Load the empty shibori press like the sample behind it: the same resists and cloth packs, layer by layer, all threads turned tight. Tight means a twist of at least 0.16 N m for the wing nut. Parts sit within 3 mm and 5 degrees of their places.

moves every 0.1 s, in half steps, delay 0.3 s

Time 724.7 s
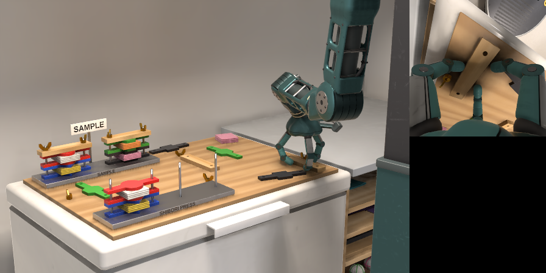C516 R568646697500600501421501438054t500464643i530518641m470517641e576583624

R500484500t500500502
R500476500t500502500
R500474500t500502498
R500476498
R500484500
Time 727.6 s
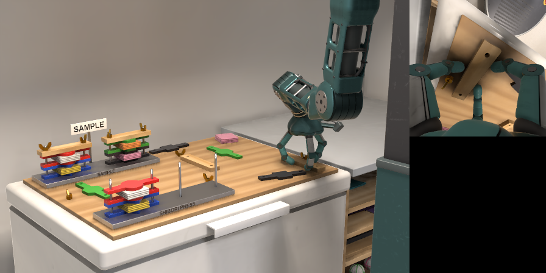C516 R569646697500600500421500439054t500464641i531518641m470518641e576583624

Rt500496503i496498500m505497500
Rt500495503i495497500
Rt500501500i497498498m503498498
Rt500510493i490494494m509495494
Rt500515491i486492491m514492491
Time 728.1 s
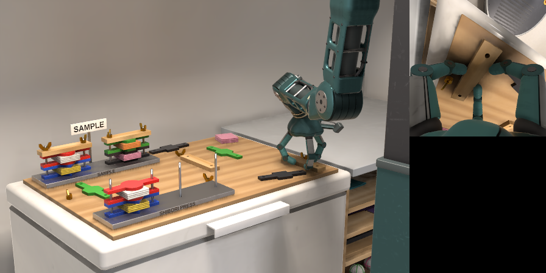C516 R569647697500600500421500439044t500467639i525515637m475514637e576583624

Rt500514492i486492492m514492492
Rm511493493
Rt500515493i493496496m507496496
Rt500511495i497498498m503498498
Rt500504498i499499499m501499499
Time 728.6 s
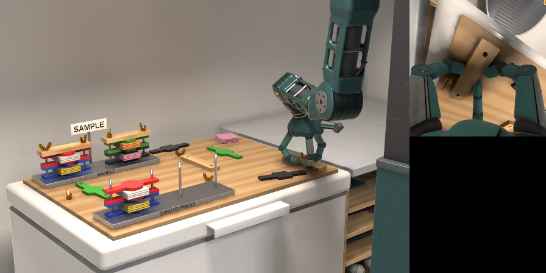C516 R569647697500600500421500439033t500466638i518510633m482510633e576583624

Rt500500501i501501500m499501500
Ri502501500m498501500
Rt500499502i503502500m497502500
Rt500498504
Rt500494507i508504501m493504501
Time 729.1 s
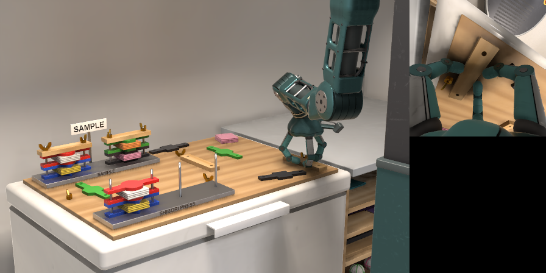C516 R569647697500600500421500439033t500464639i516509633m484509633e576583624

Rt500494508i511506507m490506507
Rt500495505i510506507m490506507
Rt500494504i507504506m493504506
Rt500497500
Rt500499498
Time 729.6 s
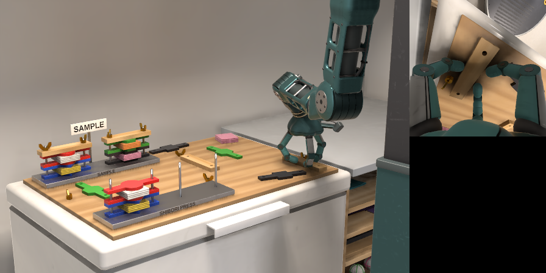C516 R569646697500600501420500439044t500463644i524514635m477514635e576583624

hold
R500502500t500495500
R500498500t500498500
R500494500
R500490500t500501500
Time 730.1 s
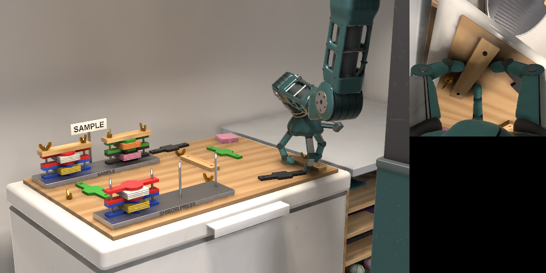C516 R569646697500600500420500439054t500464642i530518641m470517641e576583624

R500484500t500500502
R500478500t500502500
R500474500t500502499
R500474500t500502498
R500484500
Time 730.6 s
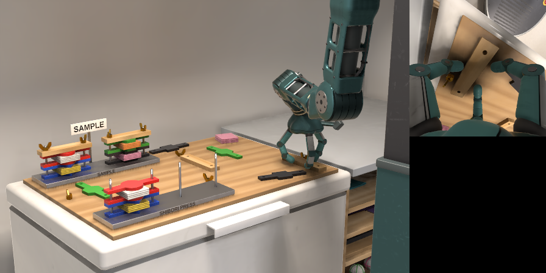C516 R569644697500600500421500439056t500462643i531518641m470517641e576583624

R500494500
hold
hold
hold
R501504502
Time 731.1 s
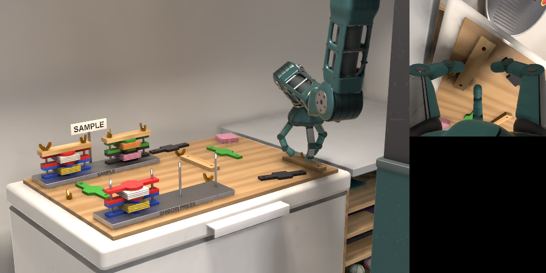C516 R569639697500600500421500439054t500464641i531518641m470517641e576583624

R505506503500502498500
R505508503
R503510503
R503512503
R502512500
R500512500
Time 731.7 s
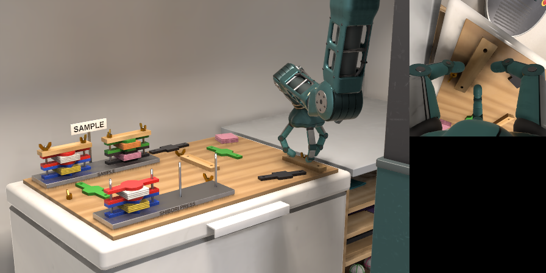C516 R570641698501600500420501440054t500464641i531518641m470517641e576583625

R500512500
R500512500
R500510500
R500512500
R500510500
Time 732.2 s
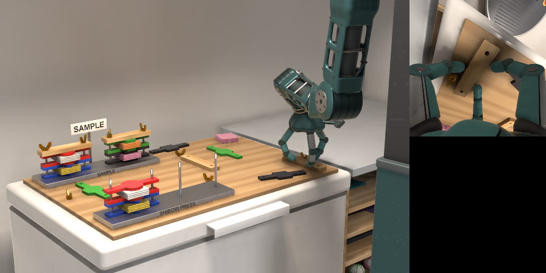C516 R570644698501600500420501440054t500464641i531518641m470517641e576583625

hold
hold
hold
R500502500500500502500t500502498i498499497m501499497
R500504500t500508495i496498496m504498496
Rt500510495i496498496
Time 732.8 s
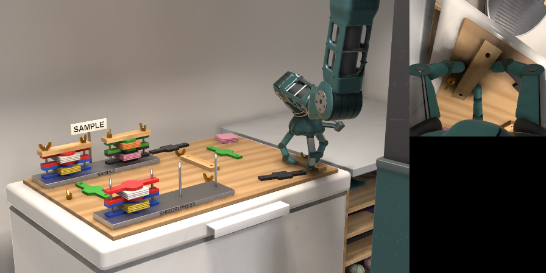C516 R570646698501600500420501440054t500464641i531518641m470517641e576583625

R500504500t500503497i496498498m504498498
R500502500t500495502i501501500
Rm503498499
Rt500500501i497498498
Rt500508497i489494495m508495496
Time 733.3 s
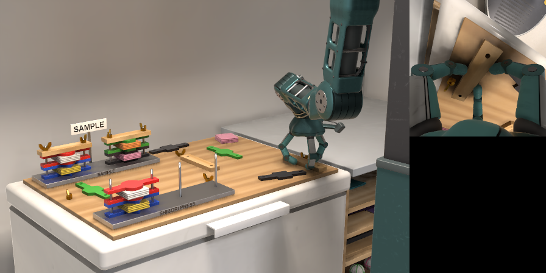C516 R570647698500600500420500440045t500470637i527516637m473516637e576583625

Rt500513494i484491491m514492492
Rt500513493i485491492m515492491
Rt500513492
Rt500514491i490494495m510494494
R500498500t500514492i493496496m507496496
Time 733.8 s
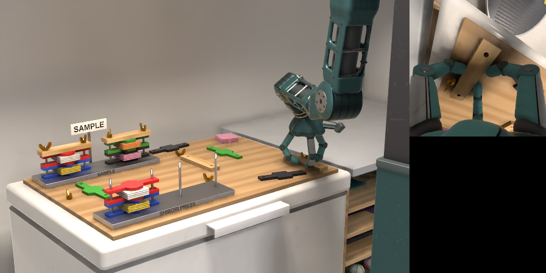C516 R570647698500600500420500440035t500467639i519511633m481511634e576583625

R496486499500498500500i495497497m505497497
R486468499500496500500t500513493i495497497m505497497
R462434497500488500500t500513494i496497498m504497498
R437404495500478500500m504497498
R405388494500468500500t500512495
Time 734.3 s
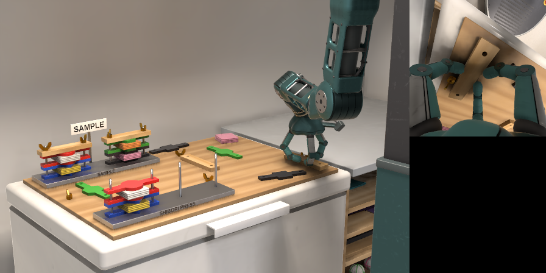C516 R569645698500600500421500439033t500466638i517510633m483510633e576583625

R378392494498462500500
R358418485498458500500i497498498m503498498
R349450470498458500500t500511495
R346476449500458502500
R348492431500458502500
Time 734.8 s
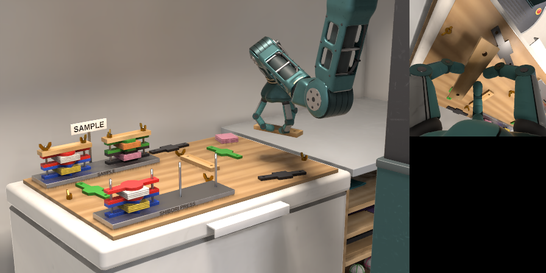C516 R547620696501600500438501421033t500466638i517510633m483510633e571582628

R354500412500458502500m502499498
R364500400500458502500i498499498
R384500384498458501500
R405502373498458501500
R429502368498458501500
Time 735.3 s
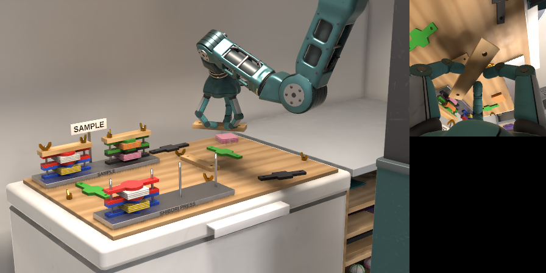C516 R508616679501600501472501404033t500466638i517510633m483510633e557579629

R445500370500458502500
R455500376500456502500i497498498m503498498
R459502385498456501500
R459502396498458500500
R453500404498458500500
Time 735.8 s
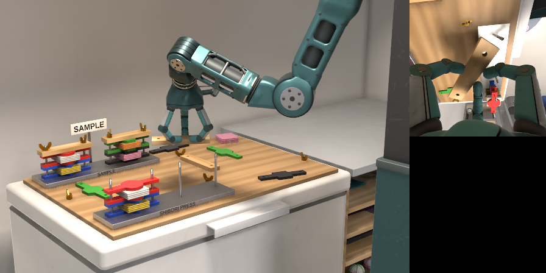C516 R486615643500600501514501401033t500466638i517510633m483510633e550579617

R438500413498460501500
R424500420498460501500
R425500435500466502500
R438500448500474502500
R460506468500482502500
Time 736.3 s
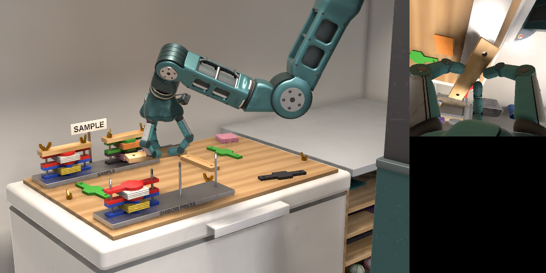C516 R474616621500600500546500411033t500465638i517510633m483510633e546577610

R481512485
R495520497
R500520500500500500500
R502514500
hold
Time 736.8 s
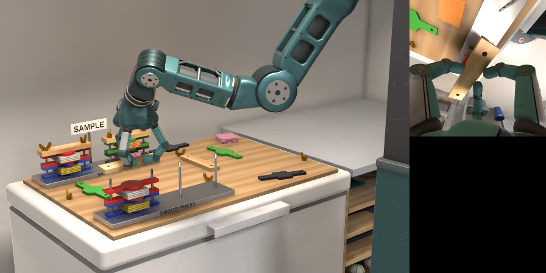C516 R462618611500600500561500421033t500465638i517510633m483510633e537572606

hold
hold
R500500500498500500500
R502500499492500498500
R503502497489500495500
R503506497
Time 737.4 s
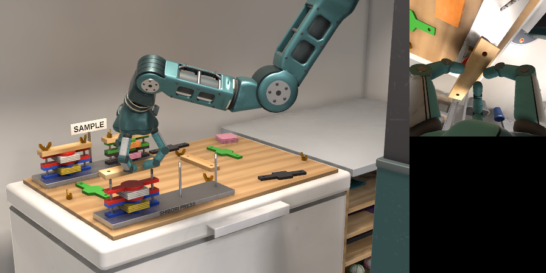C516 R462620611500600500561500421033t500466638i517510633m483510633e537572606

R502510499
R502512499
R500510500
R500512500
R500512500
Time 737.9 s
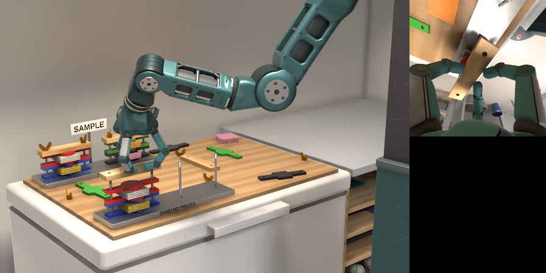C516 R463621610503600495561494421033t500466638i517510633m483510633e537572607

R500512500
R500510500
R500506500
hold
hold
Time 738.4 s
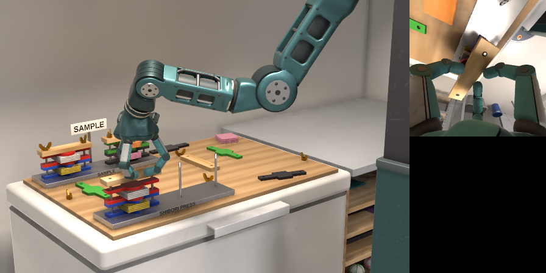C516 R463624610503600495561494421033t500466638i517510633m483510633e537572607

R500506500
R500510500
R500512500
R498510500
hold
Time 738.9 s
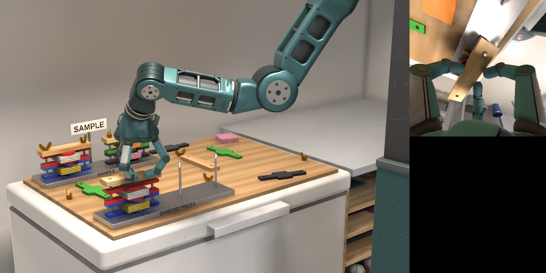C516 R463625610502600495561495421033t500466638i517510633m483510633e538572607

Rt500512495i496498497
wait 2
R500508500
hold
R501508502
hold
R499508504
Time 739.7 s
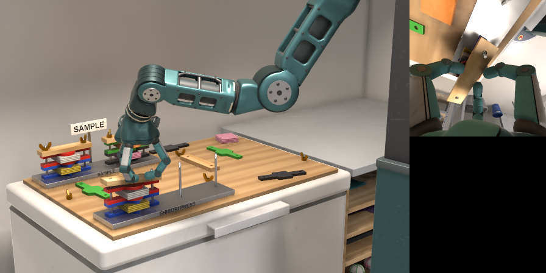C516 R463626610502600495561495421033t500466637i517510633m483510632e538572607

R497504503m504497498
R498500501
R496500499
hold
R499502498
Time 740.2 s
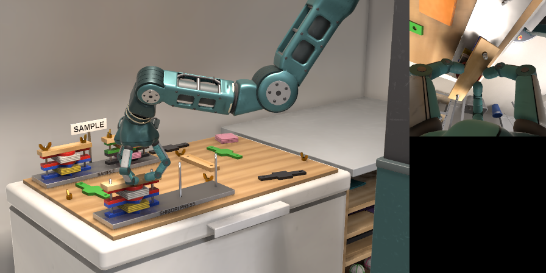C516 R463627610503600495561495421033t500466637i517510632m483510633e538572607

hold
R502502500
hold
R501502502
R500500502
hold
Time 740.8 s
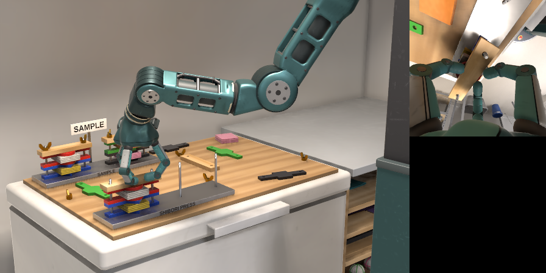C516 R463627610502600495561495421033t500466637i517510632m483510633e538572607

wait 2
Rt500506498i498499500m502499499
Rt500500499i499500500m501500500
Rt500499501i501500500m499501500
Rt500499502i502501500m498501500
Rt500498504i503502500m497502500
Rt500497505i503502500m497502500
Rt500493510i512507510m488507509
Rt500490512i511506511m487507512
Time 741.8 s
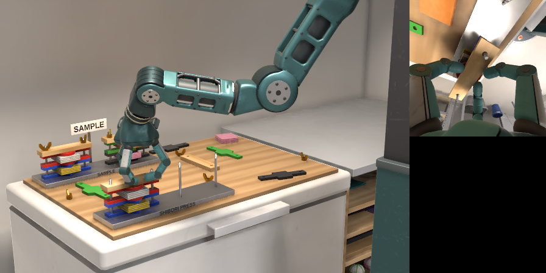C516 R463627610502600495561495421036t500464639i518511633m482511633e538572607

Rt500492511i509505510m488507512
Rt500493507i507504506m493504506
Rt500492505i505503504
Rt500493502
Rt500493501
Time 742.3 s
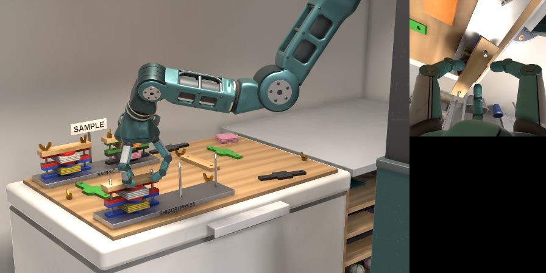C516 R463625610501600496561496421056t500465648i531518644m467519646e538572607

Rt500492500
Rt500492501
Rt500491503
R502512500t500490504
R502510500t500489505
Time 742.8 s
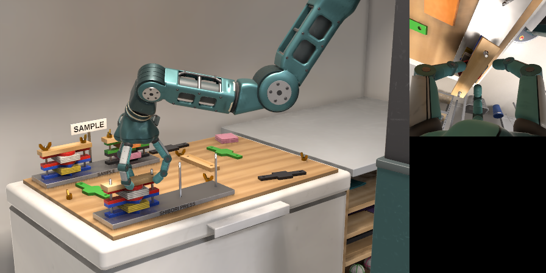C516 R462626610501600496561496421059t500466646i535520647m466520647e538572607

R502508500t500488506
R501504502t500487506
R501498506t500487505
R499478512t500495502
R503446531t500503499
R508412562500502500500t500507497
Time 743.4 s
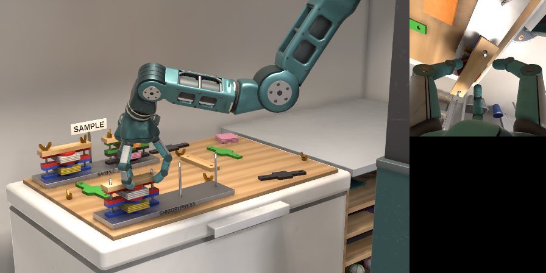C516 R463626610502600496561495421067t500454652i535520647m466520647e538573607

R510386595t500508495
R512378624500504500500
R512382639
R513388643502504499500
R515410643
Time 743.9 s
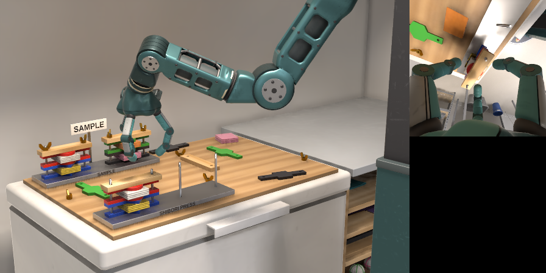C516 R464606626502600495561495421064t500459649i535520647m466520647e534571615

R515446643504504501500
R516478641
R516494641502504500500
R514498641502504500500
R513500643504504501500
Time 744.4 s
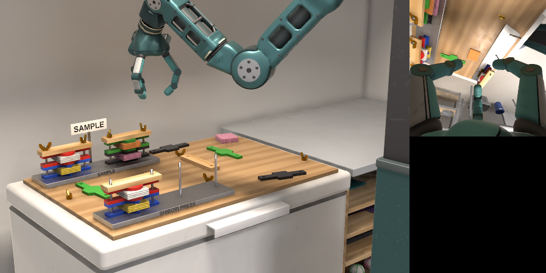C516 R467584660501600496558496419063t500460647i535520647m466520647e528564630

R514502641504504501500
R514502641503504503500
R512500641503504503500
R514500641503504503500
R513500628
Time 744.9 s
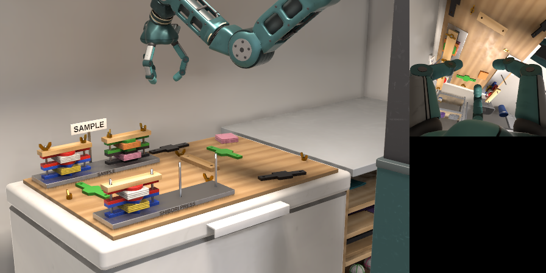C516 R472583701502600498555497417063t500460647i535520647m466520647e528552654

R509500607501502502500
R504500579504502501500
R501500546504502501500
R500500518
hold
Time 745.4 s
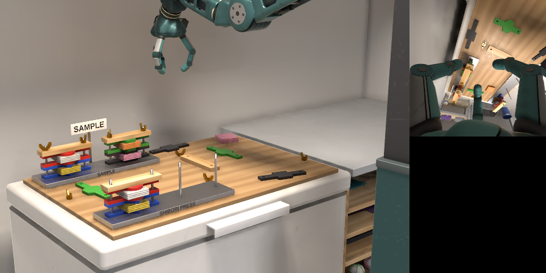C516 R475583734500600498553498415064t500460647i535520647m466520647e528531672

hold
hold
hold
hold
hold
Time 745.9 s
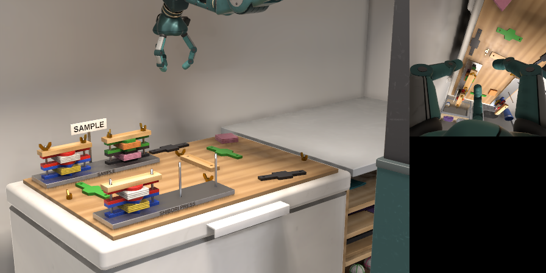C516 R475583738500600500552500415064t500460647i535520647m466520647e528528673

B504500500
B508500500
B509500500
hold
hold
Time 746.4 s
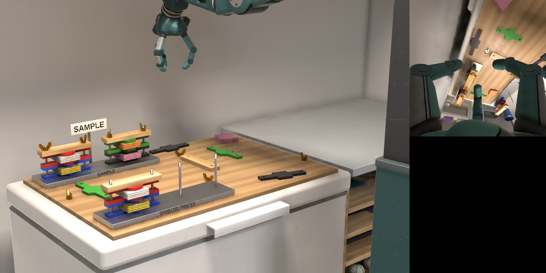C516 R475583738500600500552500415064t500460647i535520647m466520647e528528673

hold
hold
R503500497
R500510502e500508500
R497522503e500520500
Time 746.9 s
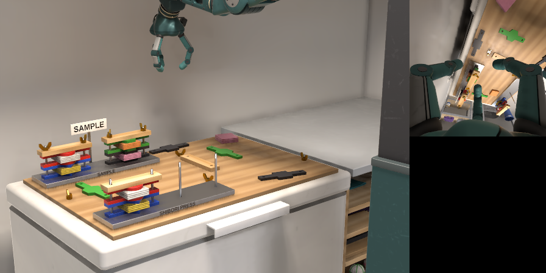C516 R474583740500600500552500415064t500460647i535520647m466520647e526528675

R498532501e500530500
R500538500e500536500
R500546498e500540500
R500550498e500542500
R500546500e500540500
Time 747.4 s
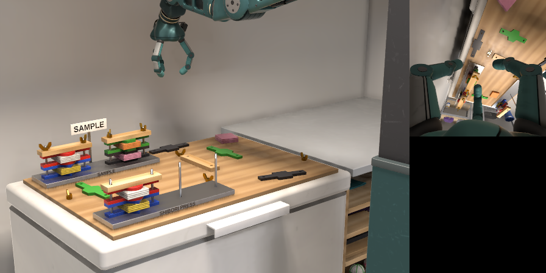C516 R473588740500600500552500415064t500460647i535520647m466520647e526532675

R500540502e500538500
R500540502e500540500
R500540500e500542500
R500538498e500542500
R500536498e500540500
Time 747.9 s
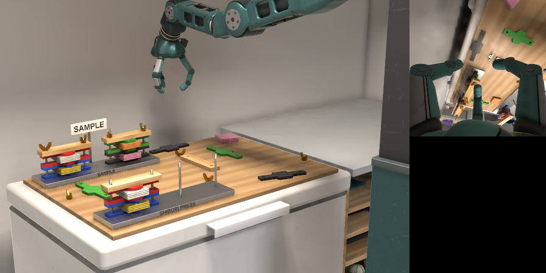C516 R473602740500600500552500415064t500460647i535520647m466520647e526544675

R500538500e500538500
R500540500e500538500
R500538500e500538500
R500534500e500538500
R500536500e500538500
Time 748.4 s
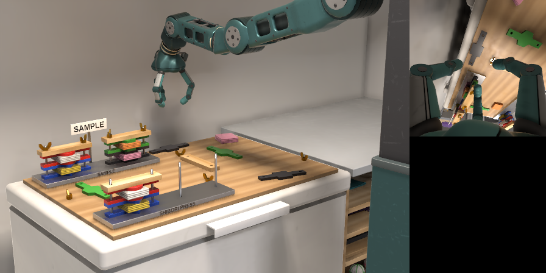C516 R473612740500600500552500415064t500460647i535520647m466520647e526555675

R500538500e500538500
R500538500e500538500
R500538500e500538500
R500536500e500538500
R500536500e500538500
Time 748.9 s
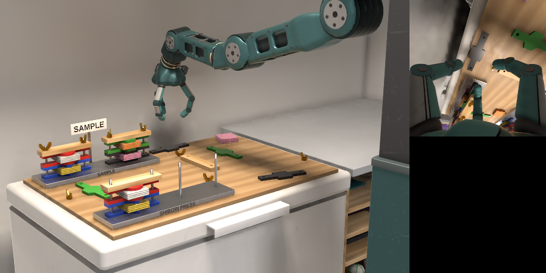C516 R473621740500600500552500415064t500460647i535520647m466520647e526563675

R500538500e500538500
R500540500e500538500
R500536500e500538500
R500536500e500538500
R500534500e500538500
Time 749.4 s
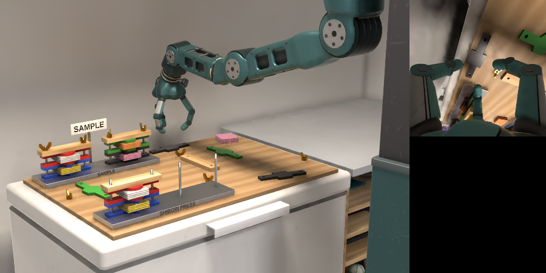C516 R473631740500600500552500415064t500460647i535520647m466520647e526573675

R500528500e500538500
R500516500e500528500
Re500512500
hold
hold
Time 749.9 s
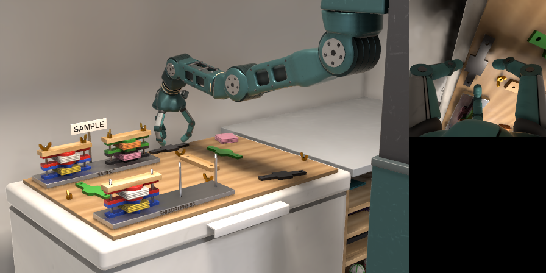C516 R473639740500600500552500415064t500460647i535520647m466520647e526583675

hold
hold
R500504500
R500506500
R500508500
R498510500
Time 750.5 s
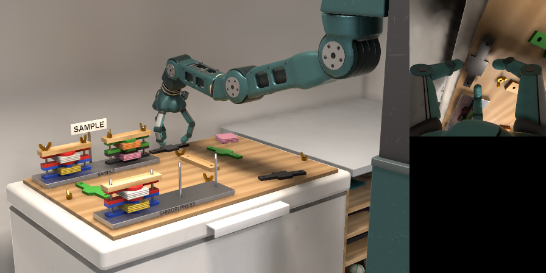C516 R473639740500600500552500415064t500460647i535520647m466520647e526584675

R498510500
R500510500
R500512500
R500514500
R500512500
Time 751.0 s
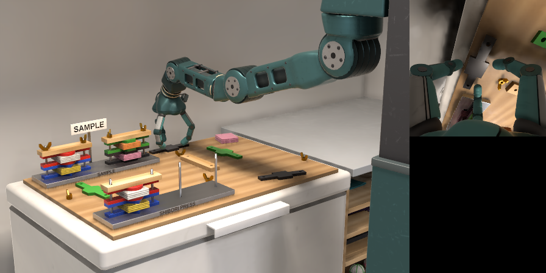C516 R473642740500600500552500415064t500460647i535520647m466520647e526584675

R500510500
hold
hold
hold
R500504498500502500500t500502497i498499496m502499496
